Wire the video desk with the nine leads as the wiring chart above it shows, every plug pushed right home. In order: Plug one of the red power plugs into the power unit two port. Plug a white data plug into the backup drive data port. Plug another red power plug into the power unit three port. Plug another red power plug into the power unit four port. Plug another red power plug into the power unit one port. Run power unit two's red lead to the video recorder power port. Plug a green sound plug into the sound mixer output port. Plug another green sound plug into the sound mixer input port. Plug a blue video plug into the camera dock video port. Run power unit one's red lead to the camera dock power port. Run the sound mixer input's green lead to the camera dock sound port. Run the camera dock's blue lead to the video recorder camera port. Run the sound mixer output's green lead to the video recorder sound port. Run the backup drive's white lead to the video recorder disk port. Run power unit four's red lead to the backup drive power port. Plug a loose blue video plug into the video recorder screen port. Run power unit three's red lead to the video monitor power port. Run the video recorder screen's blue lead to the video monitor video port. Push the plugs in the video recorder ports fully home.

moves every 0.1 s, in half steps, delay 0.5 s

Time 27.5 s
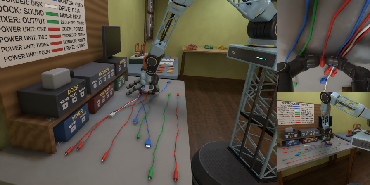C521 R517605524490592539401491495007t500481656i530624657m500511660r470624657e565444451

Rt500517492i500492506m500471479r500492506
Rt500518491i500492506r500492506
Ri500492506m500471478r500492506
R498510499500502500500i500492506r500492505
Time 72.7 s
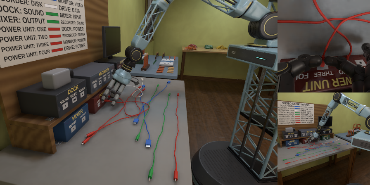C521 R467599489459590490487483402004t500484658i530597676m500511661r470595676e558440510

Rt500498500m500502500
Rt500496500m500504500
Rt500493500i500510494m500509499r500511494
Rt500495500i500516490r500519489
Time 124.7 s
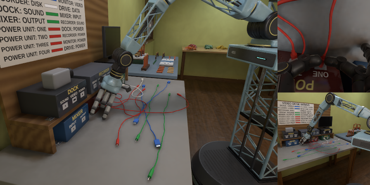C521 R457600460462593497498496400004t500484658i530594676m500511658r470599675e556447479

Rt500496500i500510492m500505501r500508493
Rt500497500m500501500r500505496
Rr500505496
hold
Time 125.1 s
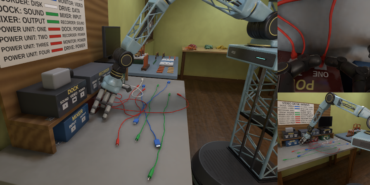C521 R457600460462592497499496400008t500482658i530612667m500513658r470616664e556447479

hold
R509504500504504498500
R516506500507508495500t500500501r500502498
R520508498511512493500
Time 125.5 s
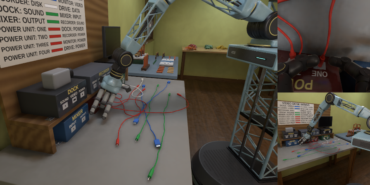C521 R457600460462592497499496400018t500478657i530624657m500520660r470623659e556447479

R519508499510512494500t500501501m500498500r500502498
R512504500506508497500t500505500m500495500
R503500502
R496498502t500504500m500495500
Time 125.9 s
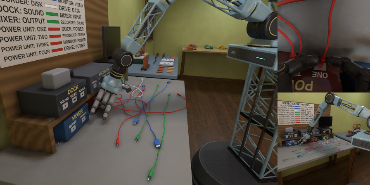C521 R458601460463593499497498400019t500478657i530625657m500519660r470623659e556447478

Rt500504500
R496500500t500501499i500499501m500497498r500502498
R496498500t500506496i500495504m500489494r500499501
R492496502t500501500i500500499m500500501r500503497
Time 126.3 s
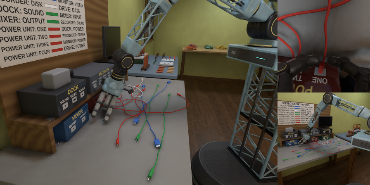C521 R461602460466594506491503401013t500481658i530625657m500517660r470622659e558448468

R489494503t500502499i500499501m500497499r500502498
R486494504t500505498i500494505m500492496r500498501
R487498502t500507497m500489494r500494505
R487498502t500505498i500492506m500491496r500493506
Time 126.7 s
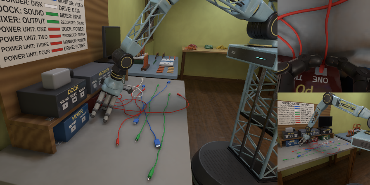C521 R460602460466594507490504401003t500485657i530623658m500511658r470621660e557448468

Ri500494504m500492496
R493496500t500502499i500499501m500495497r500500499
R496496500t500497501i500506495m500502500r500507494
R497498501t500494501i500510492m500507501r500510492
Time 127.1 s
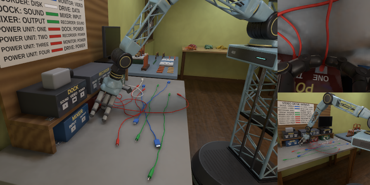C521 R459601460466594507490504401003t500485656i530618663m500511659r470616664e557449469

R498498499t500494501i500509493m500507501r500511491
R508500498t500495501m500506501
R515500497m500502500r500503497
R513500498t500497501
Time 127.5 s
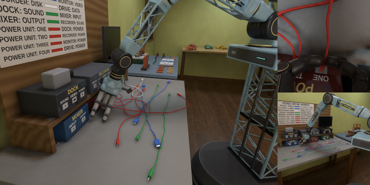C521 R459601460466594507490503401003t500485657i530615665m500512659r470613667e557449469

hold
Rt500501500
hold
hold
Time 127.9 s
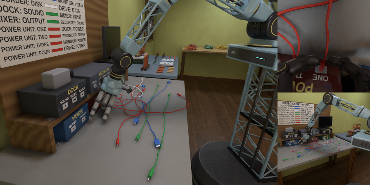C521 R460601460466594507490504401017t500479658i530625657m500519660r470624657e558448468

R510486499
R518468497498498499500t500498500m500502500
R528450488498488499500
R533446482499478502500
R531458474499470502500
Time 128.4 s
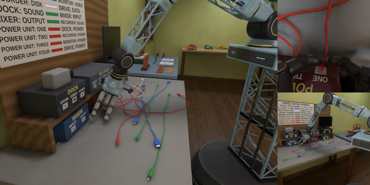C521 R461601460466594507490504401017t500479658i530625657m500519660r470624657e558447468

R522474469497466501500
R514488467497464498500
R512494463497462498500
R509498459496462500500
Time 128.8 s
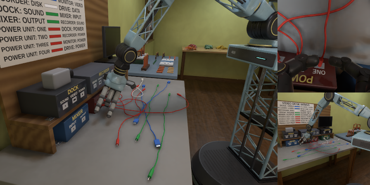C521 R465594458466594504496503400019t500478658i530625657m500520660r470624657e560441470

R510502458496462500500
R509504457496462500500
R510506450496462500500
R511508444496462500500
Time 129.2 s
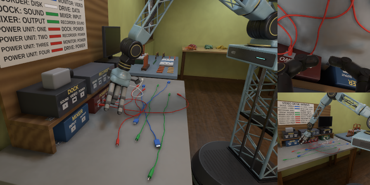C521 R470589450466594493525501403020t500477658i530625657m500521660r470624657e562434480

R514508435496462500500
R521506420494462499500e482538524
R525502408494462499500e483538513
R526500411497462498500e482540511
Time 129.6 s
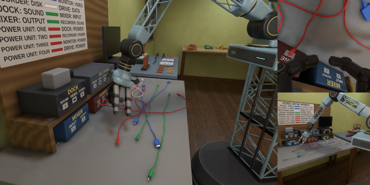C521 R472590440470594482551499414020t500477658i530625657m500521660r470624657e559438491

R523494423497462498500
R518492436497462498500
R515494446497462498500
R512496451497462498500
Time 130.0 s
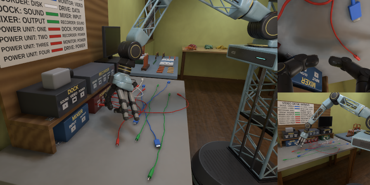C521 R477591423477593471573497431020t500477658i530625657m500521660r470624657e555445496

R510498458497464498500
R510500462497464498500
R510506462498462496500
R508516466498462496500
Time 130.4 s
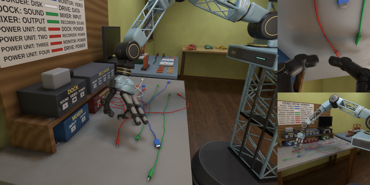C521 R481590408487593465589495455020t500477658i530625657m500521660r470624657e552454499

R505528471498464496500
R504540481498472496500
R503546490498482499500
R502532497
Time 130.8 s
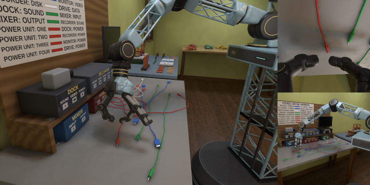C521 R483589400498592462597493477020t500477658i530625657m500521660r470624657e549462501

hold
R499500502500500500500
hold
hold
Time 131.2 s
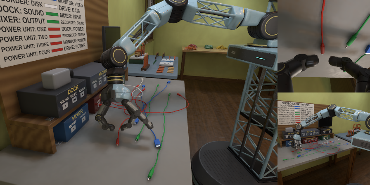C521 R485597395510592461599490503020t500477658i530625657m500521660r470624657e546479498

R501516498
R503534499
R503540499
R501530498
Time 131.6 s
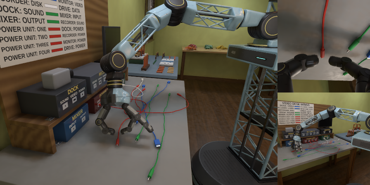C521 R484599395510592461599490503020t500477658i530625657m500521660r470624657e545481498

R501518498
R501512498t500502500m500498500
R503512499t500504501m500495500
R503512499
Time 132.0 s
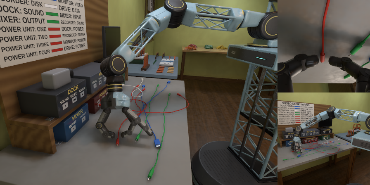C521 R485605395510592461599490503020t500477658i530625657m500521660r470624657e545484497

R504512500m500495500
Rt500502502m500495500
Rm500495500
Rt500502502m500495500
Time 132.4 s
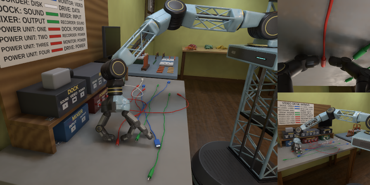C521 R484606395509592461600491503016t500479656i530625657m500519660r470624657e545486496

Rt500502502m500495500
Rt500501500m500495497r500500501
Rt500508496i500497503m500485490r500496504
Rt500514492i500493506m500475482r500493506
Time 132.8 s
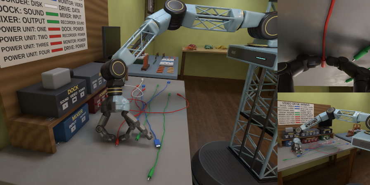C521 R484606395509592461600492503008t500482656i530625657m500514660r470624657e545486496

Rt500517491i500491508m500472479r500493506
Rt500518490i500492507m500471478r500492506
Ri500491507r500492506
Ri500490508r500492506
